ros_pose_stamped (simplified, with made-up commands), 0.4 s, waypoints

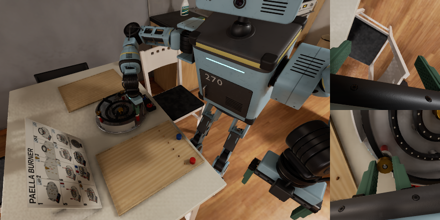R 350 -376 96, 0 -1 -100, -16 -99 1, 25. L 466 336 354, 0 0 -100, 0 100 0, 110. Base. Camera 762 269 815, -51 -50 -70, -69 72 -1
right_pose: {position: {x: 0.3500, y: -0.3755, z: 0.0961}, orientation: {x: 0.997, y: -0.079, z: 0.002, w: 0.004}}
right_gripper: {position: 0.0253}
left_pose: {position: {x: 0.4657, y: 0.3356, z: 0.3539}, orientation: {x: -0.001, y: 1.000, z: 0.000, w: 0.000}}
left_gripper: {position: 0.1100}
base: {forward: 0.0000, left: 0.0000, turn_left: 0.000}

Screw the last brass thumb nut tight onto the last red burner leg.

right_pose: {position: {x: 0.3497, y: -0.3745, z: 0.0962}, orientation: {x: 0.850, y: -0.527, z: 0.003, w: 0.003}}
right_gripper: {position: 0.0000}
left_pose: {position: {x: 0.4656, y: 0.3359, z: 0.3539}, orientation: {x: -0.001, y: 1.000, z: 0.000, w: 0.000}}
base: {forward: 0.0000, left: 0.0001, turn_left: 0.000}
